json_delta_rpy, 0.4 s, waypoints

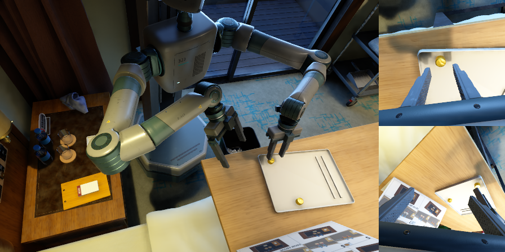R 558 -114 987, 55 21 -81, -36 93 0, 124. L 637 108 843, 24 -8 -97, 34 94 1, 50. Base. Camera 764 -551 1769, -41 38 -83, 58 81 9

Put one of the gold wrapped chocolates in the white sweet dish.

{"right": {"position": {"x": 0.0, "y": 0.1, "z": -0.4}, "rotation": {"roll": 0.1, "pitch": 0.0, "yaw": 0.0}}, "left": {"position": {"x": 4.7, "y": -1.8, "z": -35.5}, "rotation": {"roll": -0.1, "pitch": -0.1, "yaw": 0.0}}, "base": {"forward": 0.0, "left": 0.1, "turn_left": 0.0}}
